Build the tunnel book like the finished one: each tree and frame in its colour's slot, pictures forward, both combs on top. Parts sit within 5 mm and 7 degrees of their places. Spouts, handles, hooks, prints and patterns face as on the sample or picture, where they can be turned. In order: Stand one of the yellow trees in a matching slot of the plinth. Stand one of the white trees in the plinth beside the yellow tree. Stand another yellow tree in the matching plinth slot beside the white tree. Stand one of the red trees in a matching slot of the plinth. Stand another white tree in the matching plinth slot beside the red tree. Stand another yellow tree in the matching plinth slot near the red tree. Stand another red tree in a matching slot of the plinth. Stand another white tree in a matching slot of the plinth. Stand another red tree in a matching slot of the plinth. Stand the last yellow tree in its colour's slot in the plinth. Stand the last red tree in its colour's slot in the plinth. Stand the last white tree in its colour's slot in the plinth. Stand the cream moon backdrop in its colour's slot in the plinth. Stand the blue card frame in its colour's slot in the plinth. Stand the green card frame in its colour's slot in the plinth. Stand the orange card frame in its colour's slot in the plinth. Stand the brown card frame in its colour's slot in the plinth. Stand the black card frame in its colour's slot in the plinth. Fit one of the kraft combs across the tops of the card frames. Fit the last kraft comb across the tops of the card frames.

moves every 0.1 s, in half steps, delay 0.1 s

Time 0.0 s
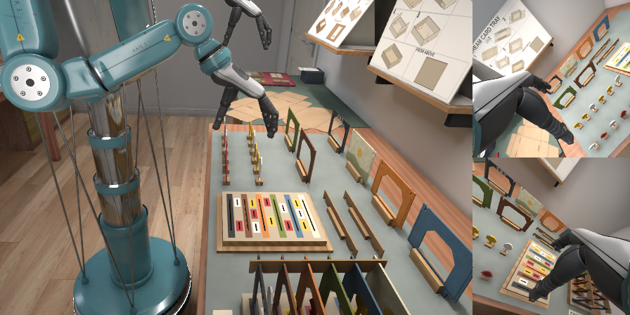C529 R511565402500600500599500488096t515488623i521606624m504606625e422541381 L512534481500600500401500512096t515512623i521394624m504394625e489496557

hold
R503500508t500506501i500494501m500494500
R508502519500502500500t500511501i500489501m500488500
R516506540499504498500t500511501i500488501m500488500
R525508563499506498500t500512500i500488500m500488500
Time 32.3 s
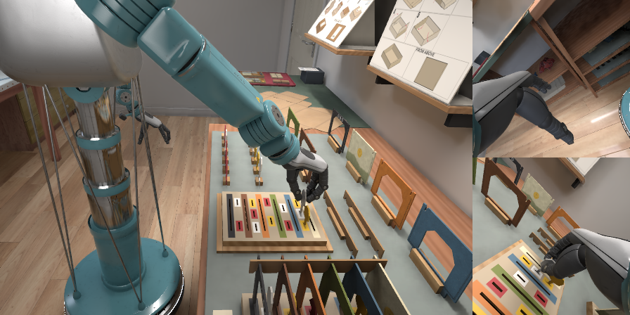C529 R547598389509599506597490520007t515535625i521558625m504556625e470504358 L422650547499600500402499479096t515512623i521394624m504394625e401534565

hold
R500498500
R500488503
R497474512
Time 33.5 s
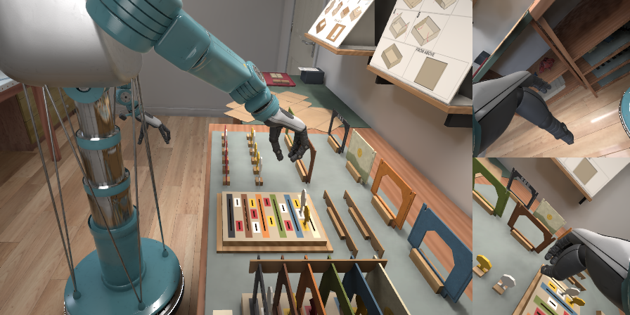C529 R539589420508600504599492515014t515533625i521561625m504562625e472507363 L422650547499600500402499479096t515512623i521394624m504394625e401534565

R471500611498506501500e524530569
R472500613498506501500e520532577
R471502611498504501500e516532582
R471500611498504501500e514528588
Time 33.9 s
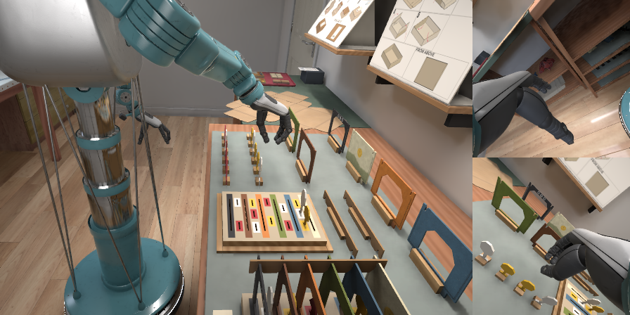C529 R533589444507600503599493511014t515533625i521561625m504562625e476515377 L422650547499600500402499479096t515512623i521394624m504394625e401534565

R471502611498504501500e510526593
R473502610500506500500e504524598
R476510603500504500500e496520598
R477516592498504501500e491516595
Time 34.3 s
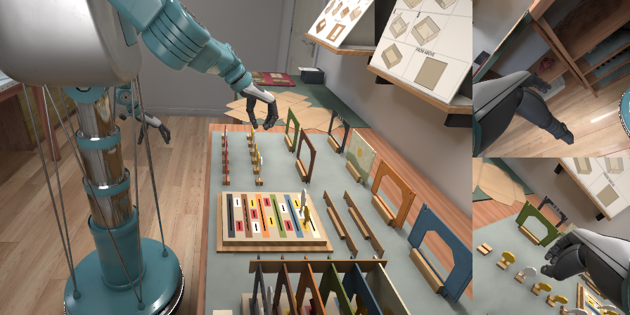C529 R527589467507600501599493508014t515533625i521561625m504562625e478520397 L422650547499600500402499479096t515512623i521394624m504394625e401534565

R484520563
R490522534500502500500
R497514512
hold
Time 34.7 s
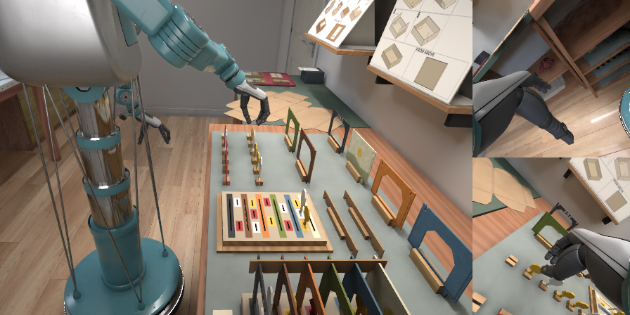C529 R523593482506600500600494505014t515533625i521561625m504562625e476523413 L422650547499600500402499479096t515512623i521394624m504394625e401534565

R500500500500500500500
hold
R500502500
R500508500
R500516500
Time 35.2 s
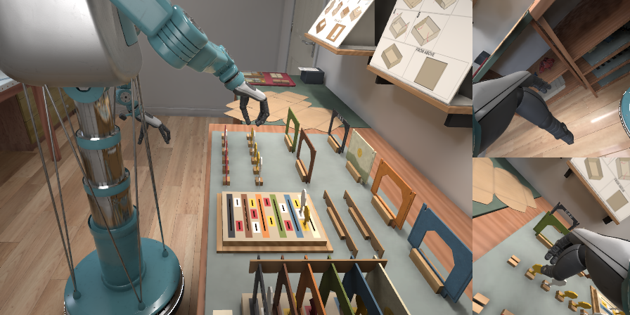C529 R523594482506600500600494505014t515533625i521561625m504562625e476523413 L422650547499600500402499479096t515512623i521394624m504394625e401534565

R501526502
R501534502
R500530500
R500520500
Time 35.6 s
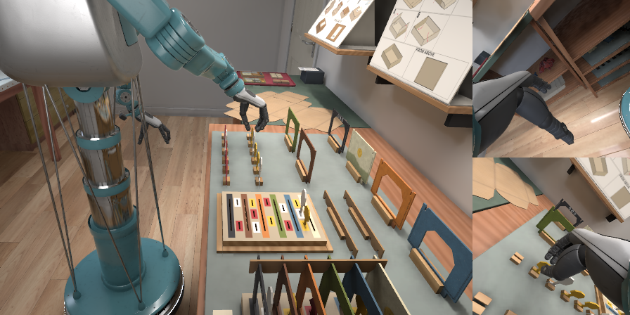C529 R523600482506600500600494505014t515533625i521561625m504562625e474525416 L422650547499600500402499479096t515512623i521394624m504394625e401534565

hold
hold
R500500500
Rt500506500i500496500m501495500
hold
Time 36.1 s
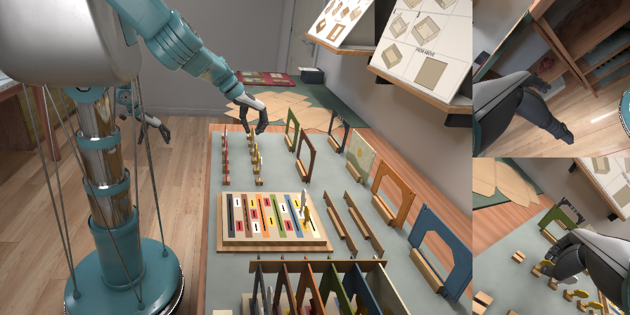C529 R523601482506600500600494505014t515533625i521561625m504562625e473525417 L422650547499600500402499479096t515512623i521394624m504394625e401534565

Rt500506500i500495500m500495500
Rt500506500i500495500m500495500
Rt500505500i500495500m500495500
Ri500495500m500494500
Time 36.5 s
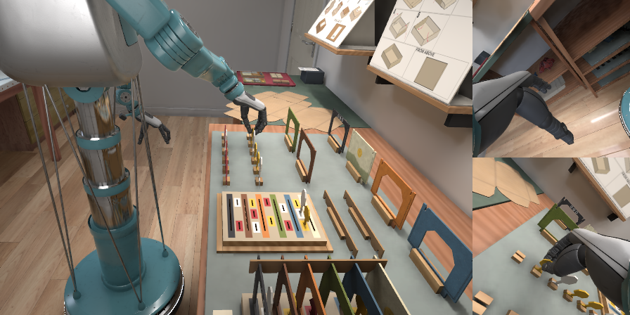C529 R523601482506600500600494505001t515539625i521556626m504556626e473525417 L422650547499600500402499479096t515512623i521394624m504394625e401534565

Rt500504498i500498499m500499499
Rt500505498
R500498500i500500499
R500490500
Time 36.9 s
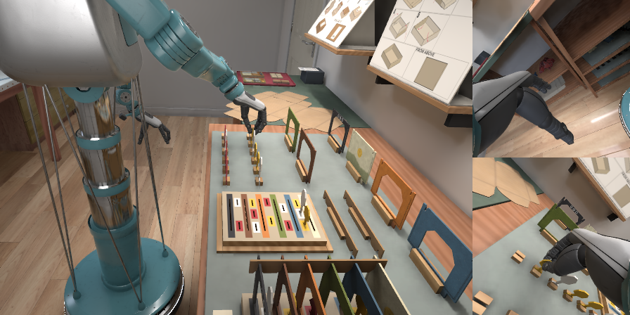C529 R523601482506600500600494505000t515540625i521555625m504555626e473525417 L422650547499600500402499479096t515512623i521394624m504394625e401534565

R500480500
R500470500
R500468500
R500476500
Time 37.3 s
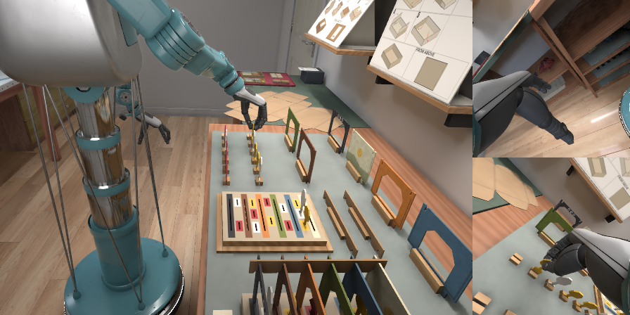C529 R523597482506600501600494505000t515541625i521555625m504555626e474525415 L422650547499600500402499479096t515512623i521394624m504394625e401534565

R502486499
hold
hold
hold
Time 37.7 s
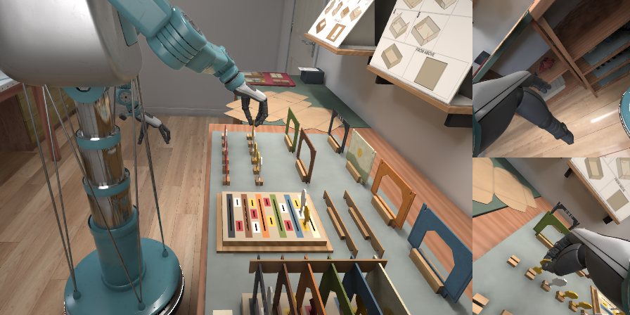C529 R523594482506600500600494505000t515541625i521555625m504555626e475524413 L422650547499600500402499479096t515512623i521394624m504394625e401534565

R500486503e509490499
R500468500
R501440492
R505422479
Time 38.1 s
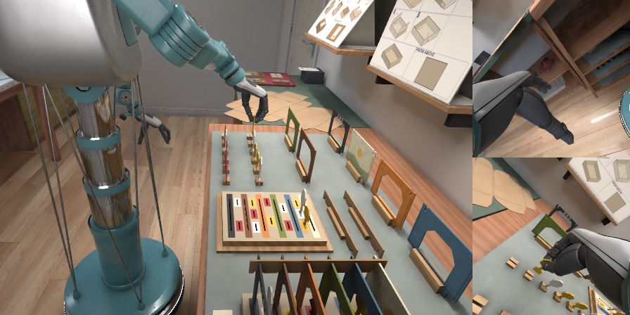C529 R523589482506600501600494505000t515541625i521555625m504555626e477522413 L422650547499600500402499479096t515512623i521394624m504394625e401534565

R514426451497500500500
R523446422494500499500e523470425
R526470403493498500500e514472416
R529490393493498500500e502476413
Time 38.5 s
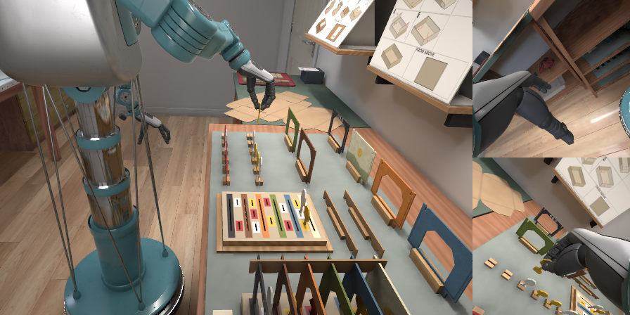C529 R527575470507600498600493505000t515541625i521555625m504555626e481517400 L422650547499600500402499479096t515512623i521394624m504394625e401534565

R530500390494498499500e493476414
R529502393494498499500e489474419
R529502393493498500500e487474423
R530500390492500499500e482472427
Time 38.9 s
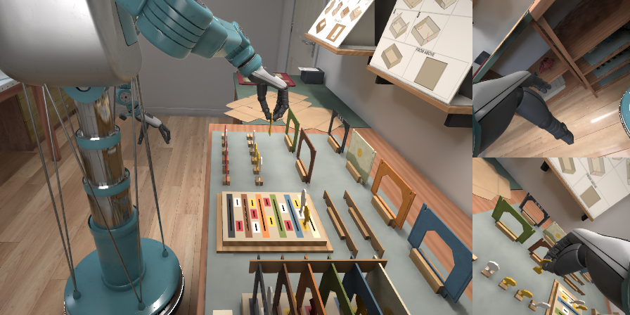C529 R533575446507600494599493507000t515541625i521555625m504555626e480512382 L422650547499600500402499479096t515512623i521394624m504394625e401534564

R528500391493500497500e480470431
R528500391494498499500
R530502390494498499500
R531504392494498499500
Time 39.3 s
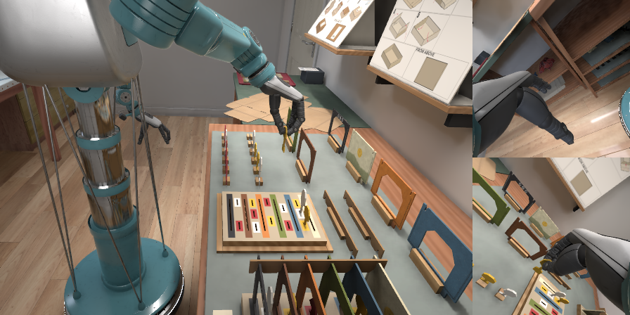C529 R539575423509599489599492509000t515541625i521555625m504555626e476506367 L422650547499600500402499479096t515512623i521394624m504394625e401534565

R528522399494498499500
R525542411493498497500t501503499i500497499m500498499
R516568440e491514501
R508582470e501528522
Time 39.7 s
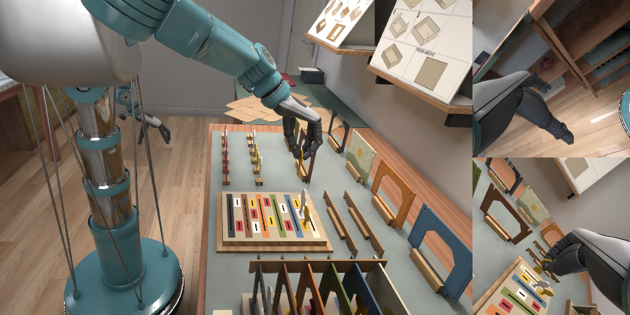C529 R545581402510598485599492511000t515541625i521555625m504555625e471503359 L422650547499600500402499479096t515512623i521394624m504394625e401534565

R503568490
R499544498
R498520501
hold
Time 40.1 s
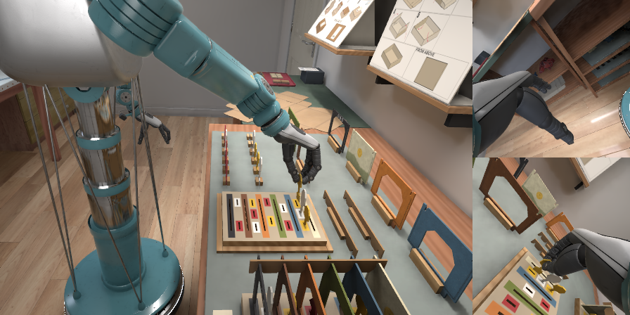C529 R546594400510598485599492511000t516540625i521555625m504555625e471508363 L422650547499600500402499479096t515512623i521394624m504394625e401534565

hold
R500504500
R500510500
R500510500
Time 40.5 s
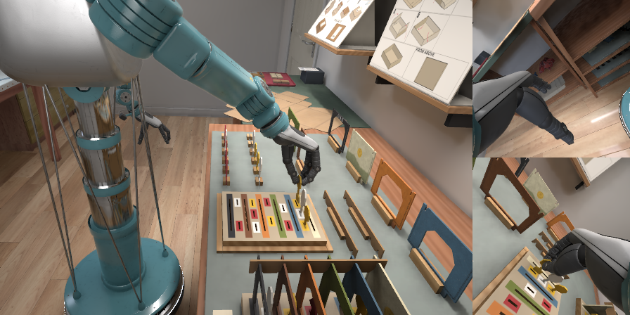C529 R545595400510598485599491511000t516540625i521555625m504555625e471509363 L422650547499600500402499479096t515512623i521394624m504394625e401534565

R500508500
R500508503
R501506504501500502500
R500504497510500500500
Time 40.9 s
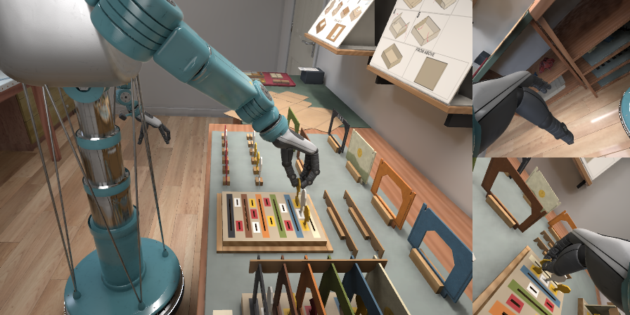C529 R545597400510598485599492511000t516540625i521555625m504555625e471510364 L422650547499600500402499479096t515512623i521394624m504394625e401534565

R500504490517500500500
R499504488513500501500
hold
hold
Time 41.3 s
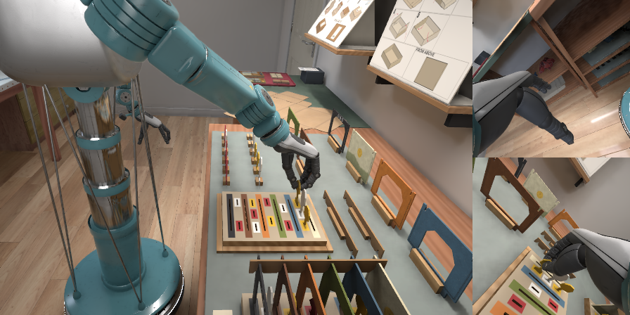C529 R545598399509599493599491510000t516540625i521555625m504555625e470510363 L422650547499600500402499479096t515512623i521394624m504394625e401534565

hold
R500506497504500502500
R501510494508500504500
R503512493511498505500
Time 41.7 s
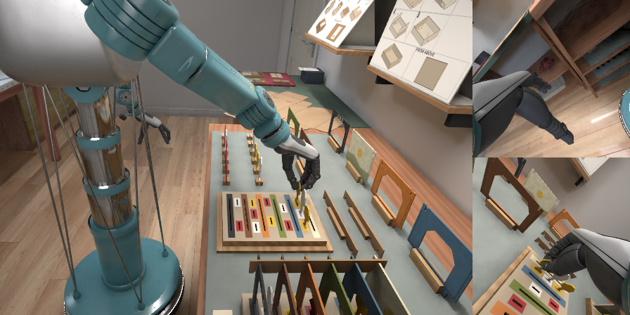C529 R546598399508600495599492510000t516540625i521555625m504555625e470510363 L422650547499600500402499479096t515512623i521394624m504394625e401534565

R504512495510498503500t500503499i500499499m500499500
R502508496t500501500i500499500m500499500
Rt500499500i500501500m500501500
Rt500498500i500501500m500502500
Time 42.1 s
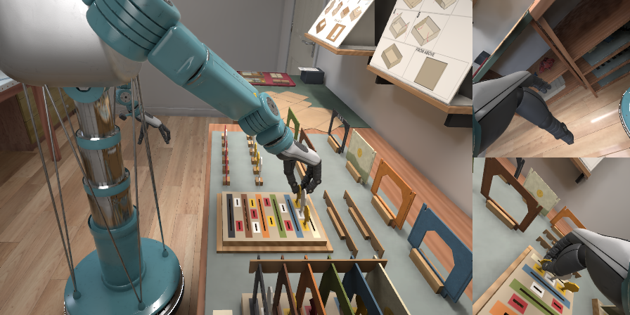C529 R546600398507600500599493510000t515540625i522555625m504555625e470510363 L422650547499600500402499479096t515512623i521394624m504394625e401534565

Rt500498500i500502500m500503500
Rt500497500i500503500m500503500
Rt500494500i500506500m500506500
Rt500494500i500504500m500504500
